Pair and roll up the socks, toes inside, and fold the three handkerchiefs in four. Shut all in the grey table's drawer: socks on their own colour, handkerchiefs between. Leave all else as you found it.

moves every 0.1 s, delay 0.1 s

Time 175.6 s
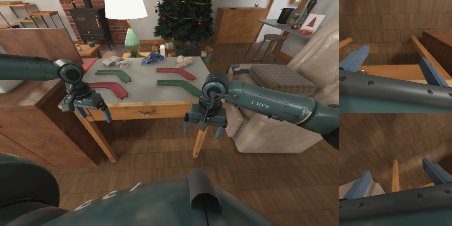C545 R531599320500600500402500520110e598551286 L422599338500600500402500520110e383513283 E512545

hold
R500498500 L500498500
R500494500e500494500 L500494500e500494500
R500488500e500487500 L500488500e500487500
R500482500e500482500 L500482500e500482500
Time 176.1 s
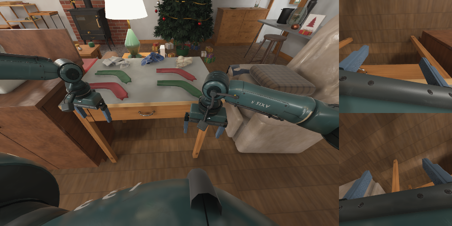C545 R531599320500600500402500520110e598552286 L422599338500600500402500520110e382514282 E512545

R500477500e500479500 L500477500e500480499
R500476500e500478500 L500476500e499479499
R500477500e500478500 L500477500e500478500
R500478500e500478500 L500478500e500478500
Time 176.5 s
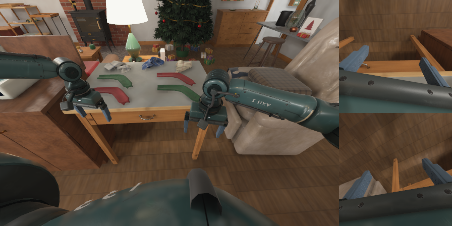C545 R531597320500600500402500520110e598552286 L422598338500600500402500520110e382514282 E512545

R500479500e500479500 L500479500e500479500
R500479500e500479500 L500479500e500479500
R500479500e500479500 L500479500e500479500
R500479500e500479500 L500479500e500479500
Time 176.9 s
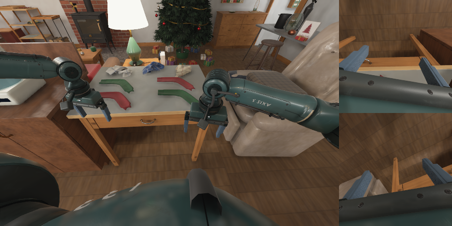C545 R531597320500600500402500520110e598552286 L422598338500600500402500520110e382514282 E512545

R500479500e500479500 L500479500e500479500
R500480500e500480500 L500480500e500479500
R500480500e500480500 L500480500e500479500
R500480500e500480500 L500480500e500480500
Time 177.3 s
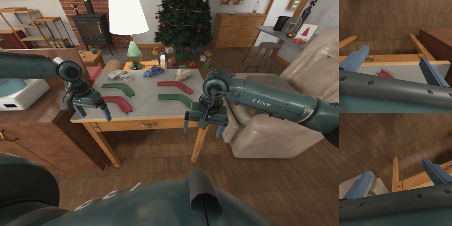C545 R531597320500600500402500520110e598550286 L422598338500600500402500520110e382513282 E512545

R500481500e500480500 L500481500e500480500
R500481500e500480500 L500481500e500480500
R500482500e500481500 L500482500e500480501
R500485500e500482499 L500485500e501480502
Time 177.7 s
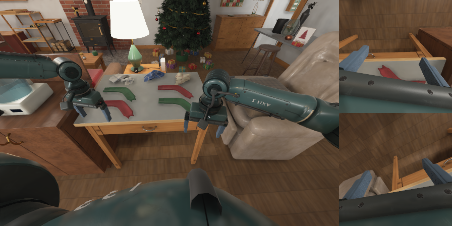C545 R531598320500600500402500520110e598551286 L422598338500600500402500520110e382513282 E512545

R500491500e500488500 L500491500e500488502
Le500495500
hold
hold
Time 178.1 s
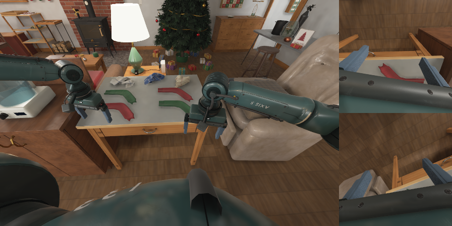C545 R531599320500600500402500520110e598551286 L422600338500600500402500520110e383513283 E512545

hold
L500499500
E497504
E483522
E465545
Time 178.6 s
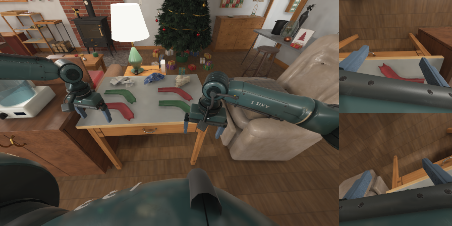C545 R531599320500600500402500520110e598551286 L422599338500600500402500520110e382513282 E511545

E454560
E459553
hold
hold
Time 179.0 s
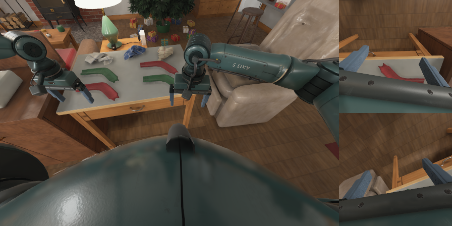C557 R516595326500600500400500504110e587547304 L406595327500600500400500504110e375509266 E502557

hold
hold
hold
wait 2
E500492
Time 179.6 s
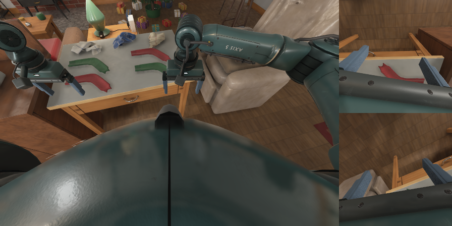C560 R512594328500600500400500500110e584546309 L402594324500600500400500500110e374508262 E500560

E500471
E500448
E500439
E500453
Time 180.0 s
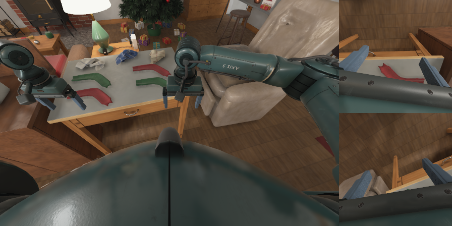C552 R512596326500600500400500500110e584548306 L402597322500600500400500500110e374510260 E500552

hold
hold
hold
hold
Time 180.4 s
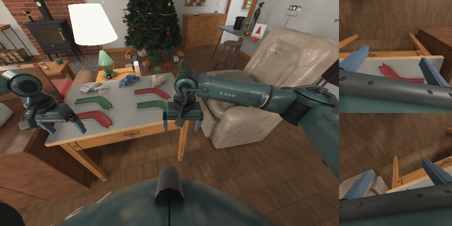C545 R512599324500600500400500500110e584551305 L402599320500600500400500500110e374513258 E500545

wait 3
B504500502
B513501506
B525502510
B536503515
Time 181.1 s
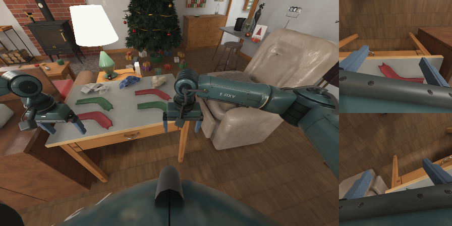C545 R512599324500600501400500500110e584551305 L402599320500600500400500500110e374513259 E500545

B545504519
B552505522
B559505525
B563506527
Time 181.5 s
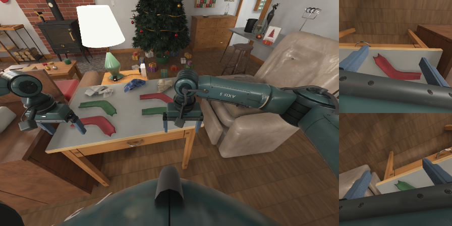C545 R512599324500600500400500500110e584551305 L402599320500600500400500500110e374513258 E500545

B565506528
B565506528
B564506528
B561506526
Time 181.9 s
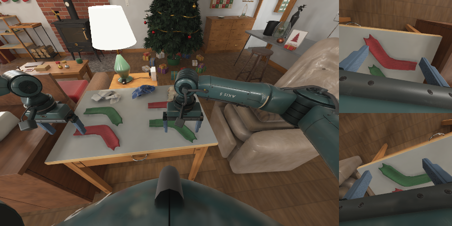C545 R512599324500600500400500500110e584551305 L402599320500600500400500500110e374513258 E500545

B556505524
B548504521
B540503517
B531503513
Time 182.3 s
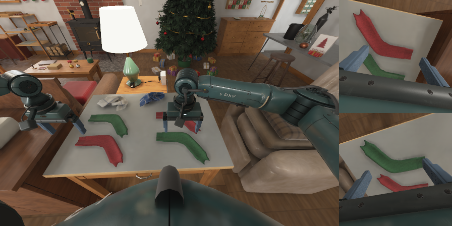C545 R512599324500600500400500500110e584551304 L402600320500600500400500500110e374513257 E500545

B520502509
B508501504
hold
hold
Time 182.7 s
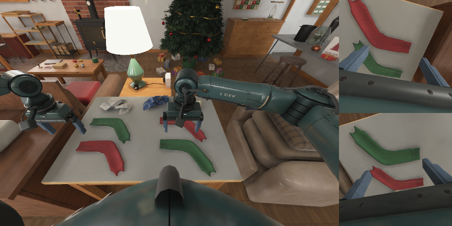C545 R512599324500600500400500500110e584551304 L402600320500600499400500500110e374513257 E500545

hold
hold
hold
hold
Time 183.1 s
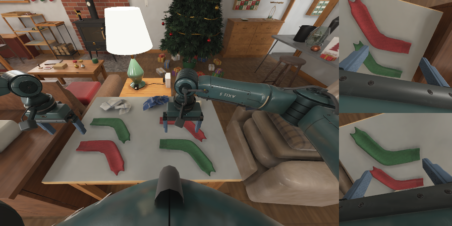C545 R512599324500600500400500500110e584551305 L402599320500600500400500500110e374513258 E500545

R504501504500504500460
R509501508500508500460
R513502510500511500460
R515502511500513500460
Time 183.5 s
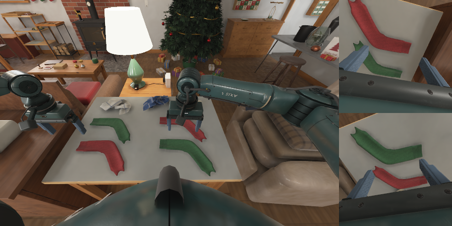C545 R515599326500600500400500508093e586551304 L402599320500600500400500500110e374513258 E500545

R516502513500515500460
R518502515500516500460
R519503516500517500500
R520503516500518500500
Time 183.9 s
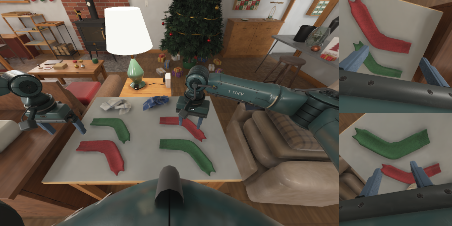C545 R522600332500600500405500531057e590551302 L402599320500600500400500500110e374513258 E500545

R520503517500518500500
R520503517500518500500
R519503516500517499500
R519503516500517499500
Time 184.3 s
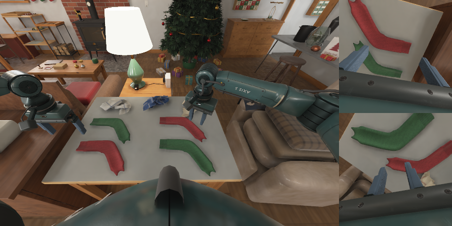C545 R531602339500600500417500556040e594552300 L402599320500600500400500500110e374513258 E500545

R518503515501516500500
R517503514501515500500
R515502512500514500500
R513502511500512500500
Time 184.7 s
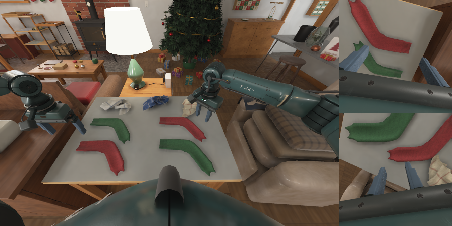C545 R538603346500600500433500574040e596552299 L402599320500600500400500500110e374513258 E500545

R511501509500510500500
R508501507500507500500
R504500504500504500500
R501500501
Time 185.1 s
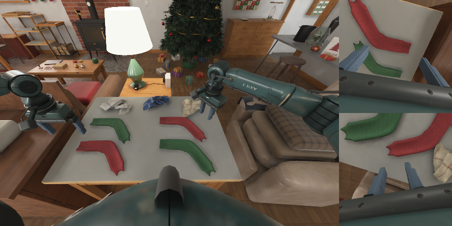C545 R542603349500600500443500582040e597552298 L402599320500600500400500500110e374513258 E500545

hold
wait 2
L498499500
L494498501501499500500
L490497502502497500500
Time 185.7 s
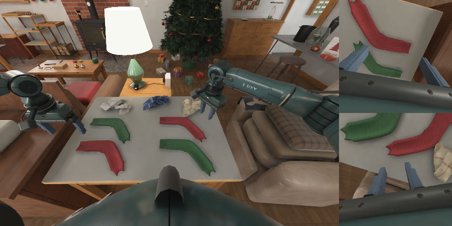C545 R542603349500600500444500583040e597552298 L401599320500600500400500500110e373513257 E500545

L486496502502496500500
L483496501503495500500
L480495501504495500500
L477495501504494500500
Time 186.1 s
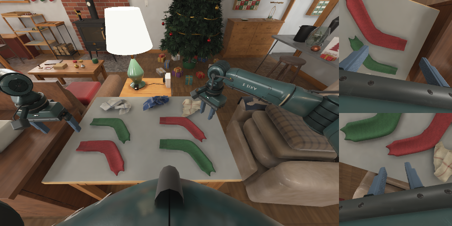C545 R542603349500600500443500582040e597552298 L396598321500600503400500495110e372515253 E500545

L475496501504493499500e493511483
L475498500504493499500e493513482
L475500499504493498500e493518482
L476502498504493497500
